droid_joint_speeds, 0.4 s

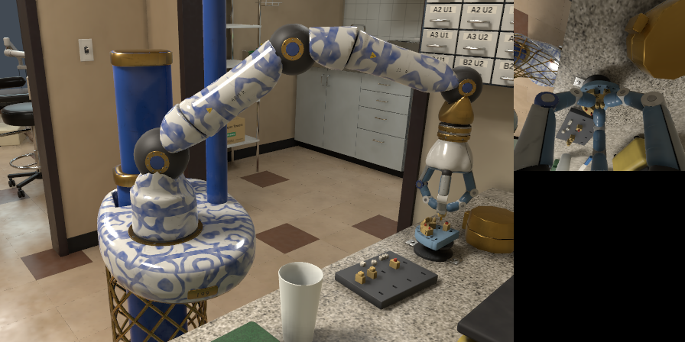R joints -70 45 -8 63 2 74 50, 311 518 82, 5 -5 -100, 97 23 4, 14, tips 0 -15 132, 13 8 132, -13 7 132. Torso joints 518. Base. Camera 995 -148 463, -88 34 -32, 35 94 1

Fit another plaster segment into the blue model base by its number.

[0.06, -0.03, 0.05, 0.10, 0.05, -0.10, -0.10, 1.00, 0.000, 0.000, 0.000, 0.000, 0.000, 0.000, 0.000, 0.000, 0.000, 0.000, 0.000, 0.000, 0.000]
